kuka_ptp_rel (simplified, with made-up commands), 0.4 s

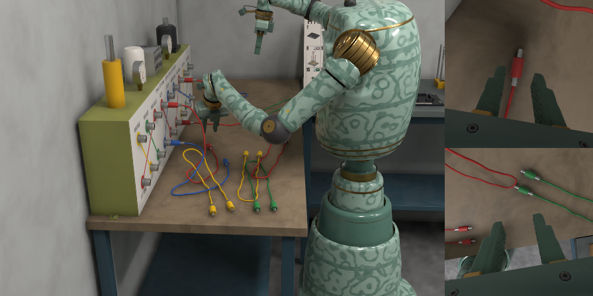R joints 94 77 -67 131 139 -124 97, 372 -324 1115, 17 1 -98, 2 -100 -1, 34. L joints 48 6 -42 86 75 -108 16, 525 -9 905, 18 -38 -91, -91 -42 -1, 31. Torso joints 348. Base. Camera 240 1773 1586, 12 -91 -39, -99 -12 -3

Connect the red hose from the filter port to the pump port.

R: PTP_REL {A1 0.08, A2 -0.07, A3 -0.02, A4 0.07, A5 0.08, A6 -0.08, A7 0.18}
L: PTP_REL {A1 2.89, A2 -8.80, A3 -2.57, A4 -17.85, A5 -9.94, A6 14.01, A7 -8.65}
L: GRIP(26.9)
